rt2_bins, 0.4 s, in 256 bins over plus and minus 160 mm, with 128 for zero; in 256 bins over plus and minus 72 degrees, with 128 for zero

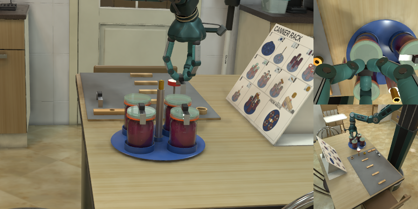R 395 -375 174, 1 0 -100, -71 -71 -1, 11, tips 0 -11 152, 9 5 152, -18 10 154. Base. Camera -175 -1592 509, 36 88 -30, 93 -36 5

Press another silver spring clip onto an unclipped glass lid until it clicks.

0 127 127 127 128 128 128 255 128 128 128 128 128 128 128 128 128 128 128 128
